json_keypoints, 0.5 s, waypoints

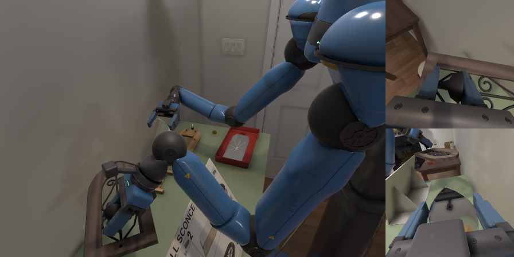R 590 -195 270, 6 97 -24, 100 -6 0, 89. L 520 309 316, 57 42 -71, 55 -83 -5, 39. Base. Camera 240 587 766, 22 -82 -53, -97 -23 -4
{"right": {"points": [582.9, -310.8, 299.2, 535.9, -191.1, 270.1, 645.0, -198.2, 270.2]}, "left": {"points": [451.0, 259.0, 400.8, 535.9, 284.4, 314.6, 503.2, 334.0, 317.5]}, "base": [0.0, 0.0, 0.000]}

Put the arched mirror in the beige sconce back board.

{"right": {"points": [529.8, -323.0, 369.7, 559.7, -199.8, 341.0, 639.7, -259.7, 341.0]}, "left": {"points": [450.1, 259.1, 401.7, 532.6, 288.1, 316.0, 505.4, 329.6, 318.1]}, "base": [0.0, 0.1, 0.000]}
